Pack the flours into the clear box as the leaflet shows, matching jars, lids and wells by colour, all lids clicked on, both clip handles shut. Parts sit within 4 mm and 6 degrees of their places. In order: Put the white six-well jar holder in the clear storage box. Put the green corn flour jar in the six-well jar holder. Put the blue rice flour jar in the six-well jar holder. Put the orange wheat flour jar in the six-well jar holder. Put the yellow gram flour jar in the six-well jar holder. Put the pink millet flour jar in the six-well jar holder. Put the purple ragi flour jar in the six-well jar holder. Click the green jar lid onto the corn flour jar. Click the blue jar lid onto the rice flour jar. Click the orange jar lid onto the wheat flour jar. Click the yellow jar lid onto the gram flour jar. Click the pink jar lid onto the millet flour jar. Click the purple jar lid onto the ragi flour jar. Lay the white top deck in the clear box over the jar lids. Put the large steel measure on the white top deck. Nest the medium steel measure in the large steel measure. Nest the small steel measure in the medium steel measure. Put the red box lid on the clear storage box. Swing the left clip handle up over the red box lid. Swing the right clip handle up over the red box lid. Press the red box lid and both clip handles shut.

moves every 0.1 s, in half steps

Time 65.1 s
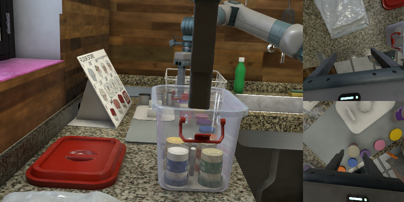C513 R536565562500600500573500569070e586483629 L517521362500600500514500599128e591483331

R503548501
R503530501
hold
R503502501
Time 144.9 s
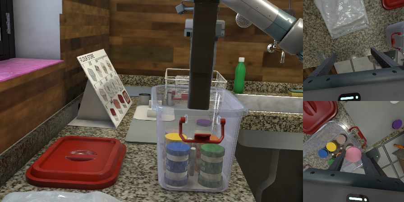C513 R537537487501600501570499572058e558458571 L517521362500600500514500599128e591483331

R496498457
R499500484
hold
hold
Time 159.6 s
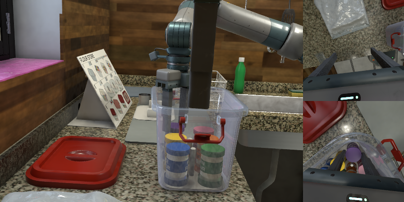C513 R519572480500600500570500571058e545481558 L517521362500600500514500599128e591483331

R503512497
R502522499
R503530501
R503532501
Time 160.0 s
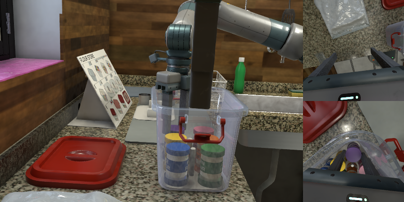C513 R519573480500600500570500571058e544482558 L518520362500600500514500599128e591483331

R503528501
R501516502
R501502502e501498497
R501500502
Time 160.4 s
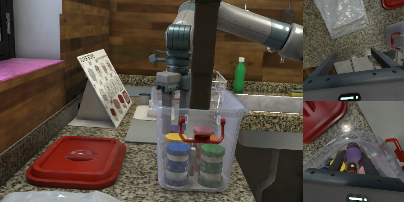C513 R518573480500600500570500571058e544482557 L517521362500600500514500599128e591483332

hold
R503500501
hold
hold
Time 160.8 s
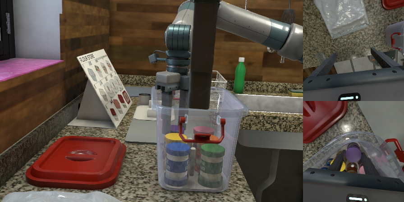C513 R518573479500600500570500571058e544481557 L517521362500600500514500599128e591483331

R503500501500500500510
R503500501500500500508
hold
hold
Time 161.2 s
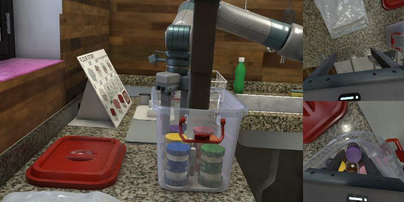C513 R518573479500600500570500571066e544481557 L517521362500600500514500599128e591483331

R503492501
R501470502
R501440502
R501408502
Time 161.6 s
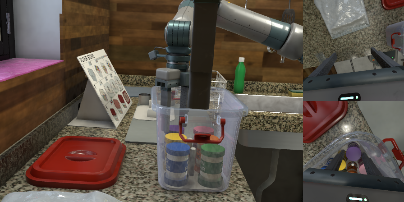C513 R518569479500600500570500571066e545479557 L517521362500600500514500599128e591483331

R505384502
R503372503e526438502
R503370509500498500500e529438503
R500384536500494500500e528448524
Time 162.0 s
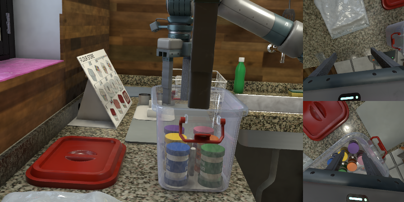C513 R518548480500600500570500571066e550468559 L517521362500600500514500599128e591483331

R496406567500488500500e527464552
R491442601500484500500e524486581
R490472622500482500500e523506596
R489494631500480500500e523518602
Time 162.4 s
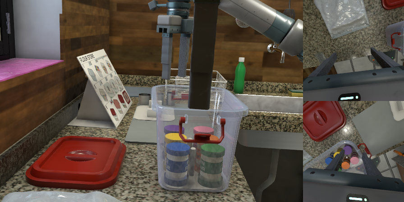C513 R517535495500600500564500577066e555464572 L517521362500600500514500599128e591483331

R489504631500478500500e525524601
R488516629502478499500e525530597
R490528629502478499500e524538593
R489540627502478499500e525544589
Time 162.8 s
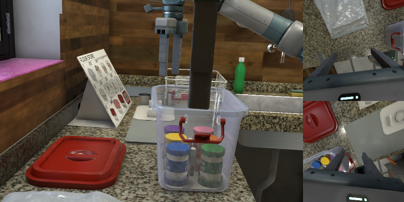C513 R514538518500600500552500585066e560469591 L517521362500600500514500599128e591483331

R490548622500480500500e528548586
R489554620500480500500e530550581
R489554620500480500500e530550574
R491554620502478499500e533548571
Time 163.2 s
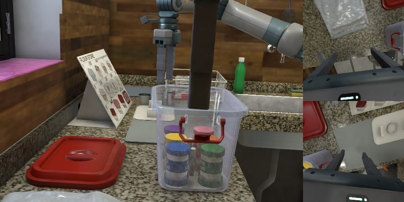C513 R512547540500600499541501591066e566477607 L517521362500600500514500599128e591483331

R491554620502478499500e534548567
R491554620500478500500e537548563
R489554620500480500500
R489554620501480502500
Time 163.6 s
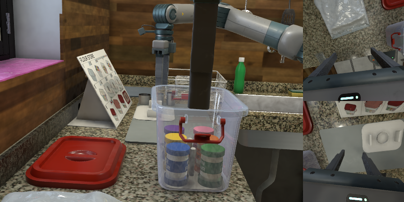C513 R510557561500600499528501596066e573486619 L517521362500600500514500599128e591483331

R489554620503480501500
R491554620503480501500
R489554620502480499500e532540537
R489554620500478500500e531538534
